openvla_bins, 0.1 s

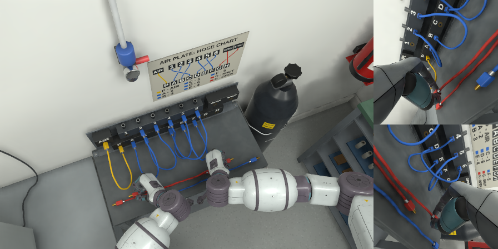R 159 156 1285, 51 9 86, -38 -87 31, 0, tips 20 44 153, 24 74 155, 9 55 79. L -193 273 1225, -58 48 66, 37 88 -31, 0, tips 21 -45 152, 24 -75 154, 9 -56 79. Base. Camera 2059, 2 -40 -92

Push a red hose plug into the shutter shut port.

132 127 116 129 127 122 0 128 131 126 128 124 126 128 129 127 135 127 116 127 131 138 1 128 128 128 128 128 128 128 128 128 128 128 128
